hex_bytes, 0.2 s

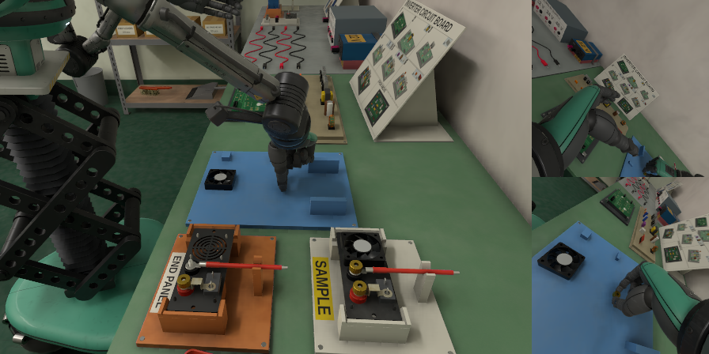R 23 383 559, 1 100 0, 15 0 99, 2, tips 15 35 124, 16 59 125, 7 44 67, -10 40 60, -21 40 54. L -114 131 941, 64 21 -74, -73 -13 -67, 96, tips 15 12 123, 21 -106 124, 4 -106 125, -13 -107 122, -28 -104 102. Camera 399, -1 56 83, 100 3 0

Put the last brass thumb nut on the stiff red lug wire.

8037FC7C0800800800FFF8008008008008008008008017EE8018067EC7FE8077F4800800800800800800000800800800800800800800800800800800800800800800
